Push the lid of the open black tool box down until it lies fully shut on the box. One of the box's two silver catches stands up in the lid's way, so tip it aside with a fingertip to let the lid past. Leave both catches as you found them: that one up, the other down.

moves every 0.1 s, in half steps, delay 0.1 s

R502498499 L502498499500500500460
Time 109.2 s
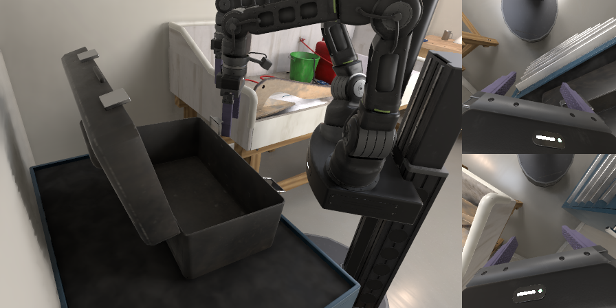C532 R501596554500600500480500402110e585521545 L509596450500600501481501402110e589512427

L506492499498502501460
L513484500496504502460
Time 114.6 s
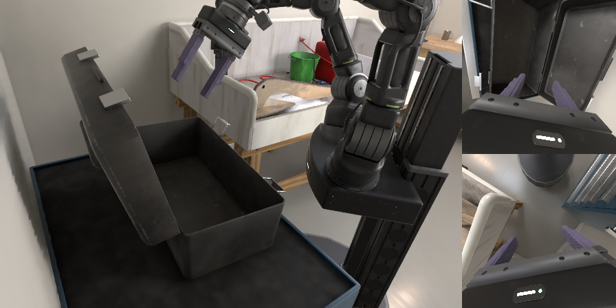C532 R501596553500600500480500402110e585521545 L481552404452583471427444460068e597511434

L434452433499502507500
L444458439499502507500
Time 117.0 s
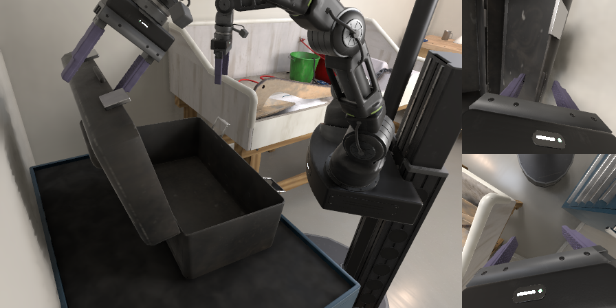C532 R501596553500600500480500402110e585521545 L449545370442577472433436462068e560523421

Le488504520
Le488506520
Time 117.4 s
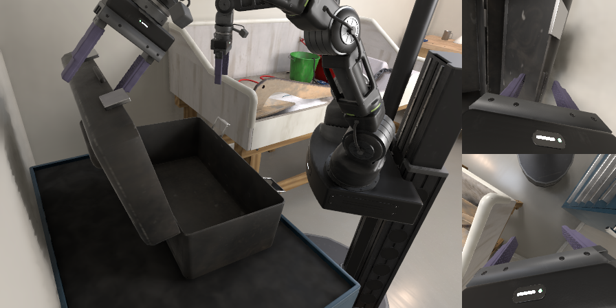C532 R501596553500600500480500402110e585521545 L449545370442577472433436463068e558524426

L499508498
L496518497e495504507
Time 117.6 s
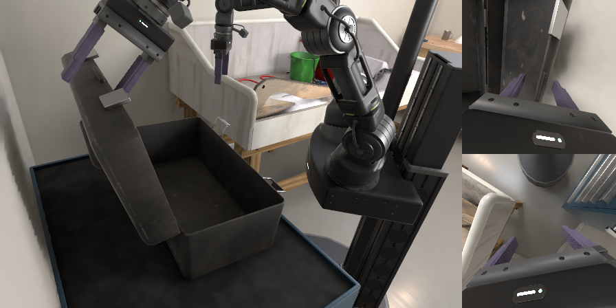C532 R501596553500600500480500402110e585521545 L448545370442577472433436462068e558524426

L493528495e493504508
L492528498e494504506
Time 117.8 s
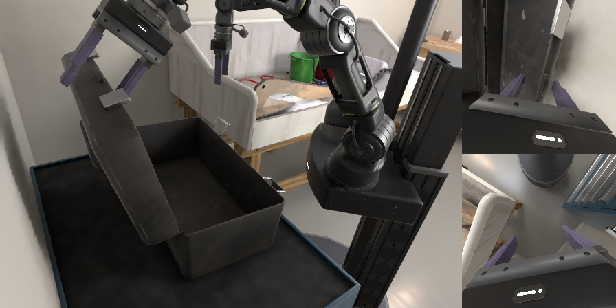C532 R501596553500600500480500402110e585521545 L447548370442577472433436463068e557524427

L494522497e496504502
L505508502498500501500e503498505
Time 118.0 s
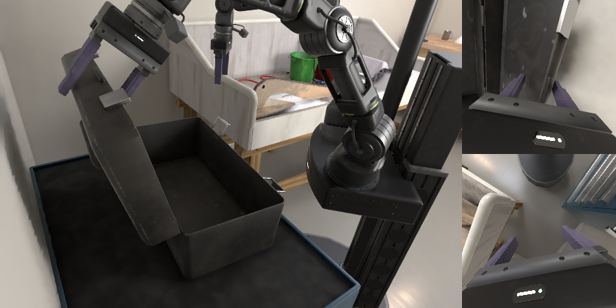C532 R501596553500600500480500402110e585521545 L446551369442577472433436462068e557525427

L520496507497498499500e514490513
L536488517495496496500e526482522
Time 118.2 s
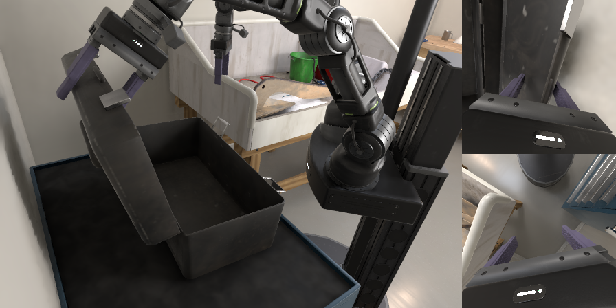C532 R501596553500600500480500402110e585521545 L446552369442576471434435463069e558524428

L553480526493494495500e541474533
L566476533493492495500e553470542
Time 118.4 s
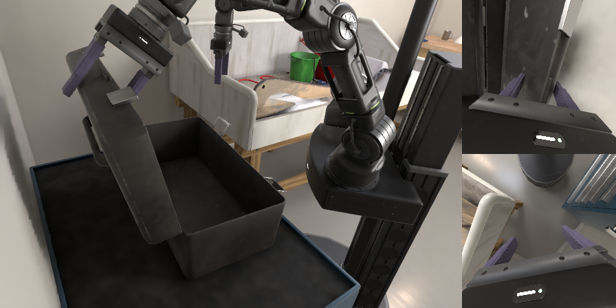C532 R501596553500600500480500402110e585521545 L449550371443576469433435463069e560522430

L576476538492492493500e561472549
L581482540491492491500e561478553
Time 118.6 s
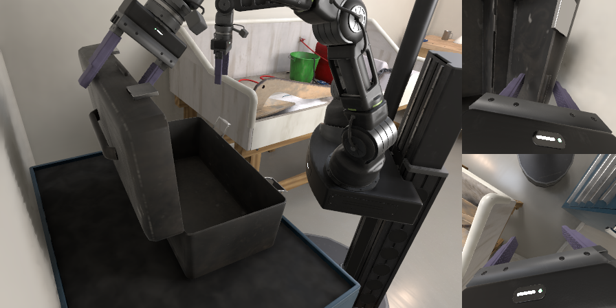C532 R501596553500600500480500402110e585521545 L457547375445576464434435463069e570517437

L581488540491490491500
L578492539491490491500
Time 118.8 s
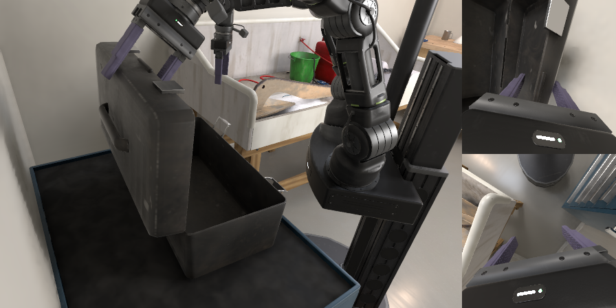C532 R501596553500600500480500402110e585521545 L466545379448576459434435463068e577515443

L576496536490490494500
L575502532486490499500
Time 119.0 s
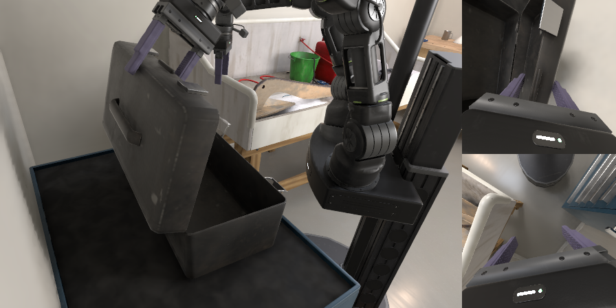C532 R501596553500600500480500402110e585521545 L472545383451575456433435463068e580515447

L571508530483488507500
L566516530480488513500
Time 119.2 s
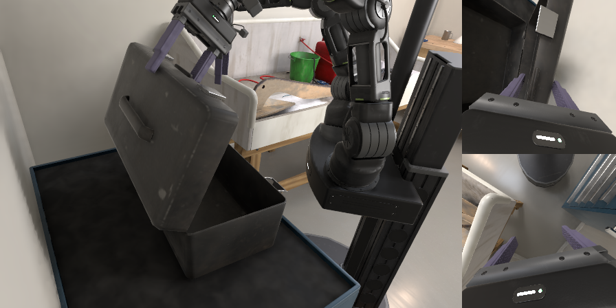C532 R501596553500600500480500402110e585521545 L481546387453572449435432465068e591516459

L564524529477488520500
L562532530474486523500
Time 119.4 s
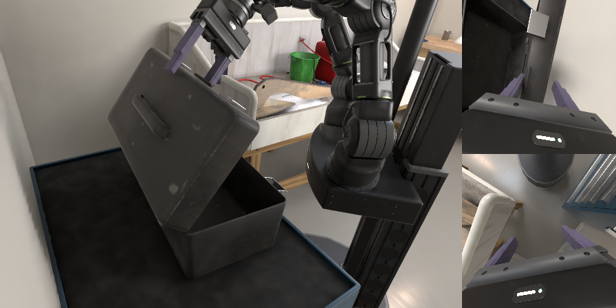C532 R501596553500600500480500402110e585521545 L488548390451564441441426468068e599521471

L563544532476486522500
L561552533482486517500
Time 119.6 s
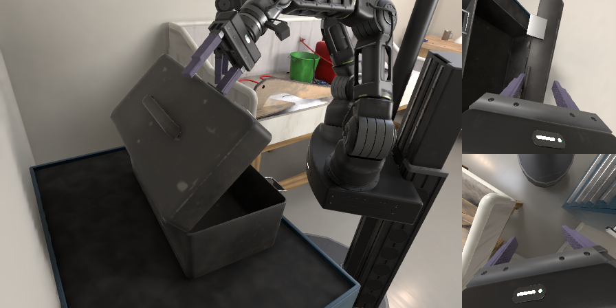C532 R501596554500600500480500402110e585521545 L494552394448553433451417473068e605529483

L557556533487486509500e530586579
L546556530490486503500e518578563
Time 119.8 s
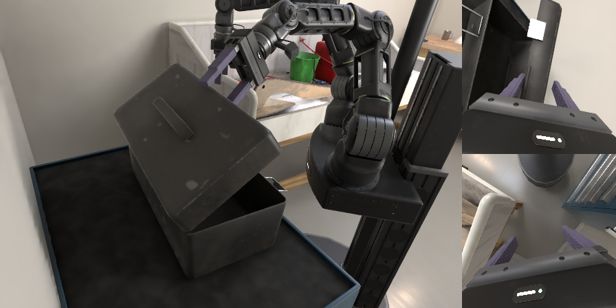C532 R501596554500600500480500402110e585521545 L500559398449545427457413476068e609539492

L537552526493488499500e511568546
L528548519495490498500
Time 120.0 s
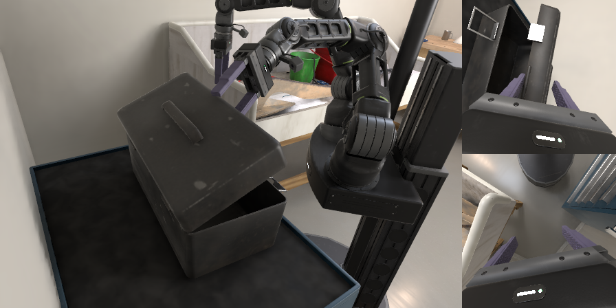C532 R501596554500600500480500402110e585521545 L505565401452542423459412477068e611547497

L523540513496492500500
L519534510497494499500
